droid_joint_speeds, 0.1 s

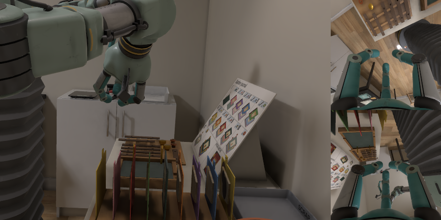R joints 68 54 -60 113 -90 92 58, 400 -138 1053, -21 67 -71, -80 30 52, 17, tips 0 -17 146, 14 8 146, -14 8 146. L joints 99 65 -80 115 -127 132 -86, 409 344 1096, 0 0 -100, 0 -100 0, 34, tips 0 25 146, 22 -13 146, -22 -13 146. Torso joints 401. Base. Camera 414 -905 1168, 12 98 -18, 99 -11 6

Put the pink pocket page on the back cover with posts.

[-0.49, 0.48, 0.27, 0.03, 0.31, -0.46, -1.06, 0.88, 0.000, 0.000, 0.000, 0.000, 0.000, 0.000, 0.000, 0.000, 0.000, 0.00, 0.00, 0.00, 0.00, 0.00, 0.00, 0.00, 0.76, 0.000, 0.000, 0.000, 0.000, 0.000, 0.000, 0.000, 0.000, 0.000, 0.000, 0.000, 0.000, 0.00]
